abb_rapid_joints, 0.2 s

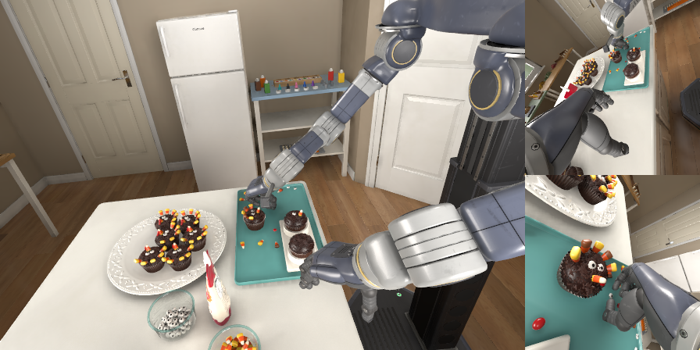R joints 4 40 -64 70 -4 -101 74, 509 -92 8, -16 -27 -95, 87 -50 0, 9, tips 18 29 106, 18 64 108, 6 43 74, -10 40 66, -22 39 59. L joints 89 100 -114 100 -45 46 110, 388 349 148, -1 -1 -100, -58 82 0, 83, tips 15 2 124, 21 -96 125, 4 -96 126, -13 -96 121, -27 -95 107. Torso joints 719. Base. Camera 495 651 575, 1 -86 -52, -99 5 -10
T_ROB_R: MoveAbsJ [4.3,40.4,-64.5,70.5,-3.9,-100.9,73.6], vmax, fine, tool0;
T_ROB_R: g_MoveTo 9.0;
T_ROB_R: Set_thumb [17.6,29.5,106.2];
T_ROB_R: Set_index [17.7,64.0,107.8];
T_ROB_R: Set_middle [5.8,43.0,74.3];
T_ROB_R: Set_ring [-9.6,40.4,65.8];
T_ROB_R: Set_little [-21.6,38.9,59.1];
T_ROB_L: MoveAbsJ [89.1,99.5,-113.6,99.8,-45.0,45.6,109.5], vmax, fine, tool0;
T_ROB_L: g_MoveTo 82.9;
T_ROB_L: Set_thumb [15.1,2.2,124.2];
T_ROB_L: Set_index [21.4,-95.8,125.2];
T_ROB_L: Set_middle [3.7,-95.8,125.6];
T_ROB_L: Set_ring [-12.6,-95.9,121.5];
T_ROB_L: Set_little [-27.2,-94.8,107.1];
Set_torso [719.2];
Set_base [0.0,0.0,0.0];

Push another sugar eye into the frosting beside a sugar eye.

T_ROB_R: MoveAbsJ [4.3,40.2,-64.3,70.2,-3.8,-100.5,73.9], vmax, fine, tool0;
T_ROB_R: g_MoveTo 9.1;
T_ROB_R: Set_thumb [17.6,29.9,106.2];
T_ROB_R: Set_index [17.7,63.7,107.7];
T_ROB_R: Set_middle [5.7,43.1,74.5];
T_ROB_R: Set_ring [-9.7,40.5,66.0];
T_ROB_R: Set_little [-21.4,38.9,59.1];
T_ROB_L: Set_thumb [15.2,1.3,124.2];
T_ROB_L: Set_index [21.3,-96.6,125.3];
T_ROB_L: Set_little [-27.4,-96.5,106.8];
Set_base [0.1,-0.1,0.0];
